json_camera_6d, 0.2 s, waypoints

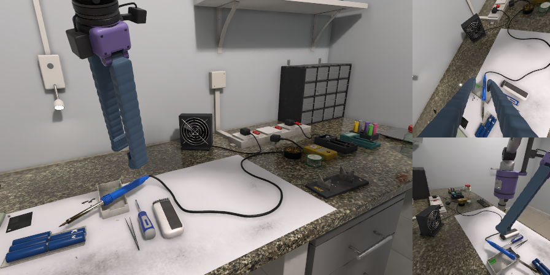R -192 29 590, -9 69 72, 72 54 -44, 48. Camera 1157, -3 -95 -32
{"arm": {"position": [-0.192, 0.029, 0.590], "rotation": [0.690, -0.478, 0.544, 0.719, 0.541, -0.436], "gripper": 0.048}}

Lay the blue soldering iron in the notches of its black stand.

{"arm": {"position": [-0.191, 0.049, 0.606], "rotation": [0.668, -0.575, 0.474, 0.744, 0.494, -0.449], "gripper": 0.048}}
